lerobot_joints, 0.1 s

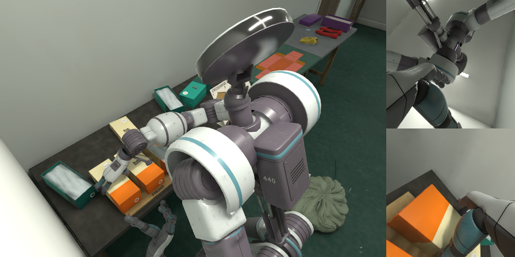R joints 75 14 -78 108 39 -63 -9, 548 248 91, 33 -2 -94, 0 100 -2, 110, tips 25 -4 154, 30 127 153, 5 125 154. L joints -25 14 11 123 4 101 -38, 215 306 305, 56 15 82, 60 61 -52, 119, tips 21 14 152, 30 -130 154, 6 -130 154. Torso joints 457. Base. Camera -184 508 1100, 49 -52 -70, -73 -69 0
{"right_j1.pos": 75.2, "right_j2.pos": 14.5, "right_j3.pos": -78.0, "right_j4.pos": 107.9, "right_j5.pos": 38.7, "right_j6.pos": -63.4, "right_j7.pos": -9.2, "right_grip.pos": 92, "right_thumb_x.pos": 25.2, "right_thumb_y.pos": -4.2, "right_thumb_z.pos": 154.4, "right_index_x.pos": 29.7, "right_index_y.pos": 126.6, "right_index_z.pos": 153.1, "right_middle_x.pos": 5.2, "right_middle_y.pos": 125.2, "right_middle_z.pos": 154.2, "left_j1.pos": -24.9, "left_j2.pos": 14.1, "left_j3.pos": 11.3, "left_j4.pos": 122.8, "left_j5.pos": 4.0, "left_j6.pos": 100.9, "left_j7.pos": -37.6, "left_grip.pos": 100, "left_thumb_x.pos": 21.4, "left_thumb_y.pos": 13.6, "left_thumb_z.pos": 151.9, "left_index_x.pos": 29.9, "left_index_y.pos": -129.7, "left_index_z.pos": 153.6, "left_middle_x.pos": 5.8, "left_middle_y.pos": -130.2, "left_middle_z.pos": 154.5, "t1.pos": 457.4, "forward.pos": 0.0, "left.pos": 0.0, "turn_left.pos": 0.0}

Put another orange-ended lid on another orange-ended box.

{"right_j1.pos": 75.3, "right_j2.pos": 14.5, "right_j3.pos": -77.9, "right_j4.pos": 108.0, "right_j5.pos": 38.8, "right_j6.pos": -63.6, "right_j7.pos": -9.1, "right_grip.pos": 92, "right_thumb_x.pos": 25.2, "right_thumb_y.pos": -4.2, "right_thumb_z.pos": 155.4, "right_index_x.pos": 29.7, "right_index_y.pos": 127.1, "right_index_z.pos": 153.2, "right_middle_x.pos": 5.2, "right_middle_y.pos": 127.2, "right_middle_z.pos": 154.2, "left_j1.pos": -24.9, "left_j2.pos": 14.1, "left_j3.pos": 11.4, "left_j4.pos": 122.8, "left_j5.pos": 4.0, "left_j6.pos": 100.9, "left_j7.pos": -37.6, "left_grip.pos": 100, "left_thumb_x.pos": 21.3, "left_thumb_y.pos": 13.5, "left_thumb_z.pos": 151.9, "left_index_x.pos": 29.9, "left_index_y.pos": -129.5, "left_index_z.pos": 153.6, "left_middle_x.pos": 5.8, "left_middle_y.pos": -130.1, "left_middle_z.pos": 154.5, "t1.pos": 457.4, "forward.pos": 0.1, "left.pos": -0.1, "turn_left.pos": 0.0}
